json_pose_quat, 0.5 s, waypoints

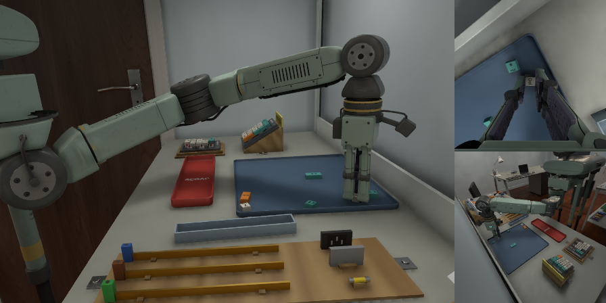R 837 -31 29, 0 0 -100, -57 -82 -1, 16. Base. Camera 561 -579 288, 5 96 -29, 100 -7 -6
{"arm": {"position": [0.837, -0.031, 0.029], "rotation": [0.002, -0.955, 0.298, -0.002], "gripper": 0.016}, "base": [0.000, 0.000, 0.000]}

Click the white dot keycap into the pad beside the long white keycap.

{"arm": {"position": [0.830, -0.023, 0.056], "rotation": [0.002, -0.961, 0.277, -0.002], "gripper": 0.000}}
